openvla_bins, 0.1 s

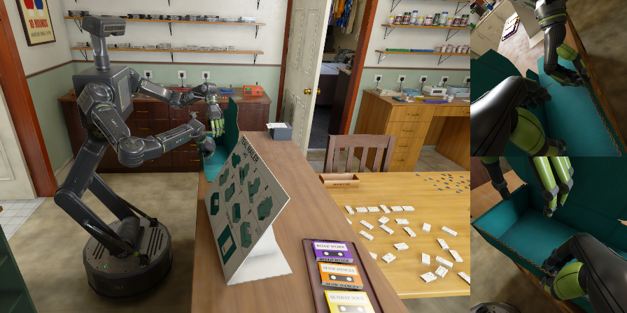R -166 -23 1416, -43 55 71, 86 0 51, 0, tips 15 37 124, 21 50 125, 5 50 123, -14 45 119, -28 50 109. L -117 -127 1469, -4 89 45, -35 -44 83, 67, tips 15 -5 124, 21 -88 125, 4 -88 126, -13 -88 122, -27 -89 109. Base. Camera 1538, 3 -90 -44

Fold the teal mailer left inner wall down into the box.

127 127 129 128 134 131 0 128 128 128 128 128 128 128 128 128 128 128 128 128 128 128 128 127 128 128 133 130 180 128 128 128 128 128 128 128 128 128 128 128 128 128 128 128 128 128 128
